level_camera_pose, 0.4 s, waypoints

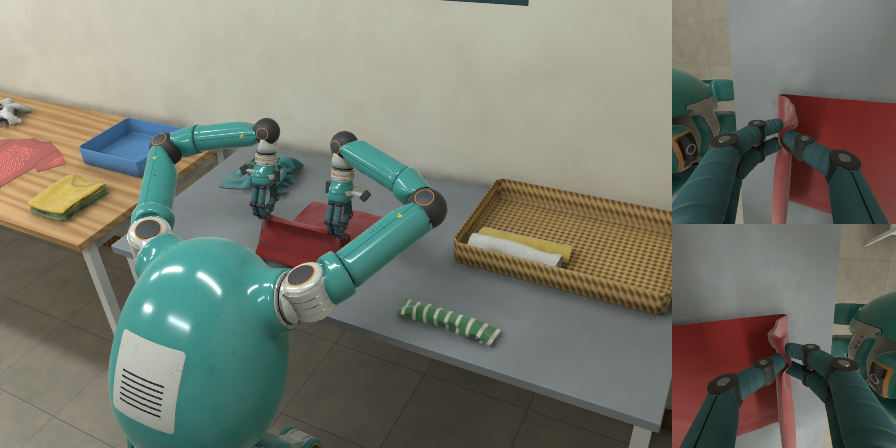R -90 1018 1453, -15 96 -25, -48 -28 -83, 0, tips 0 -6 143, 12 8 145, -12 8 145. L -296 1019 1572, -14 96 -24, 48 28 83, 0, tips 0 6 143, 12 -9 146, -12 -9 145. Base. Camera 1153, -5 56 82, 100 10 0
R478755613485596475452472417000t500500500i500500500m500500500 L426755643486596476548528583000t500500500i500500500m500500500 B500500500

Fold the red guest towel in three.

R480760619481593469454464419000t500518490i500485493m500484492 L429760648482593469547536581000t500482490i500516492m500516492
